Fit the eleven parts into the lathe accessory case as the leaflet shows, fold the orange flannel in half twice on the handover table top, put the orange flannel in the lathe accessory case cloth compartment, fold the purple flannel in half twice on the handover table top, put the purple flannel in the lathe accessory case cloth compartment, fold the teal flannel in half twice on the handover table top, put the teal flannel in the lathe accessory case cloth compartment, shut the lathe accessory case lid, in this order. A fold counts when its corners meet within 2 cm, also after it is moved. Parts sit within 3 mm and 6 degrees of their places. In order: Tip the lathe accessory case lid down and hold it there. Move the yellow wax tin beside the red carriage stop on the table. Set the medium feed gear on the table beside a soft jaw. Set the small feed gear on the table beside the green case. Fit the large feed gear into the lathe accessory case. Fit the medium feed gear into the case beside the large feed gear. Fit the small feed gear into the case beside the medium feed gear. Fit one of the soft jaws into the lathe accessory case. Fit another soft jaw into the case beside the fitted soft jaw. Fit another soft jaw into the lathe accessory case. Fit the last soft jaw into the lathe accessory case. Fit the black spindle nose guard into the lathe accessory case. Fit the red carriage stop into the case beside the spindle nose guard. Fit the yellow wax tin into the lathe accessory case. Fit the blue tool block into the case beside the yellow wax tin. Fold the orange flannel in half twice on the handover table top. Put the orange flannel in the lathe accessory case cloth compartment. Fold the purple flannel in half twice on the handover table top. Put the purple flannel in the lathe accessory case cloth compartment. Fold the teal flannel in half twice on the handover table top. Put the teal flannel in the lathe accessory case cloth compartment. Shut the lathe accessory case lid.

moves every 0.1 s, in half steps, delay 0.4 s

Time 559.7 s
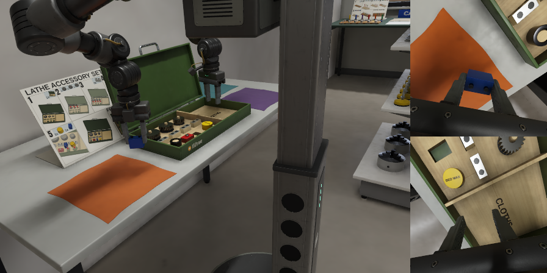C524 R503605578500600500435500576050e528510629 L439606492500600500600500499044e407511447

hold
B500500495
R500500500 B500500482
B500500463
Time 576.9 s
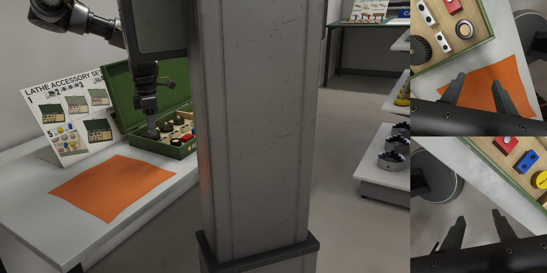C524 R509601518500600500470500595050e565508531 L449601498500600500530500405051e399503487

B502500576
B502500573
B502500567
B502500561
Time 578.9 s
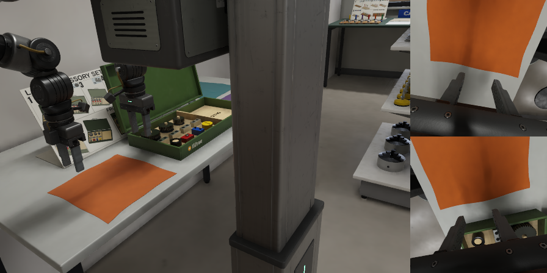C524 R443601497500600500420500560050e477508541 L406601447500600500580500440051e373503404

R452534530 L454536528
R438546538500498500500 L442548536500498500500
R436548538 L440548538
R438546536 L442548536
R440546536 L444546534
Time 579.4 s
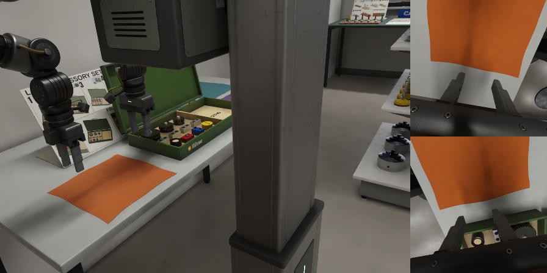C524 R442602498500600500420500560050e476508541 L405602448500600500580500440051e373504405

R444544536 L450544532
R448542532500498500500 L454542528500498500500
R462538522 L468536520
R478532510 L484532510
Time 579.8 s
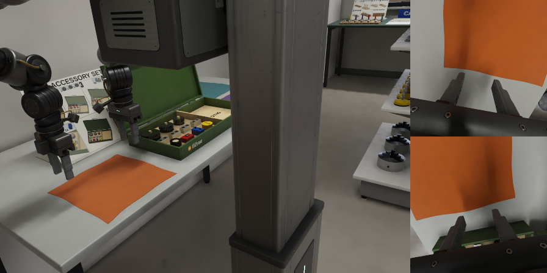C524 R429612506500600500419501559050e472512535 L392612455500600500581500441051e376509407

R492528506502500502500 L494528504
R498528504 L498526502
R500526504 L498524502
R496524502 L498522502
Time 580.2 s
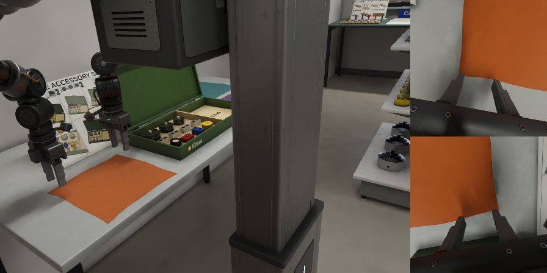C524 R418621512501600499419501558050e466516526 L383621461501600500581499442051e381514413

R496520500 L500520502
R500516500 L500516500
L500508500
L500502500
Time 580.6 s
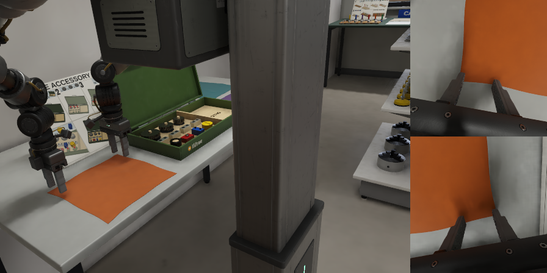C524 R417627513500600500419500558050e465520521 L382627461500600500581499442051e384518414

R500502500 L500502500500500502497
hold
L500500500500500500500
hold
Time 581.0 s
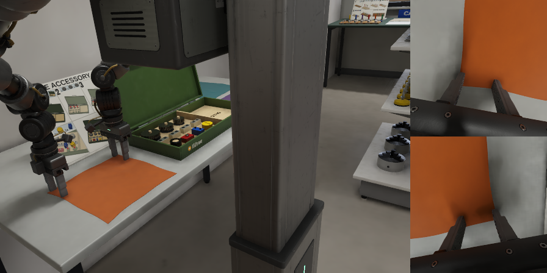C524 R417630513500600500419500558050e465522519 L382630461500600500581500442051e386520415

hold
hold
hold
L500502500500500500503
